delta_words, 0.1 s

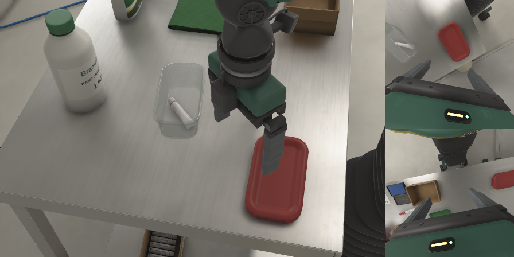R 230 509 808, 0 100 0, -19 0 -98, 110. L 45 582 457, 2 100 2, 54 1 -84, 110. Base. Camera 748, -4 77 64, 100 6 0

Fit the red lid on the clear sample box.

R right 0 tipaway 0 L right 13 down 16 away 6 ccw 9 B500500500
